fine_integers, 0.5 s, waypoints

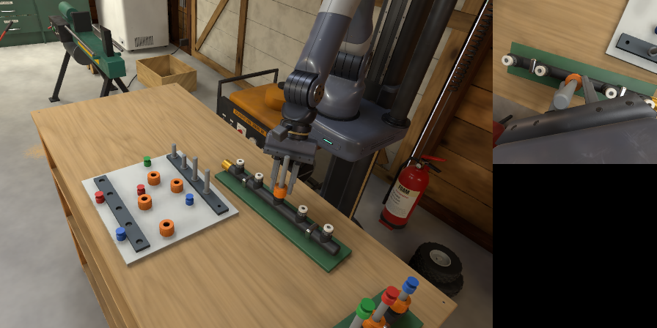R 469 196 76, 27 21 -94, 61 -79 0, 29. Base. Camera 928 588 577, -53 -60 -60, -79 60 10
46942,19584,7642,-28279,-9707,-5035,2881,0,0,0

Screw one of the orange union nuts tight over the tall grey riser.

46878,19598,7495,-28243,-9705,-4913,4381,-13,-12,-8
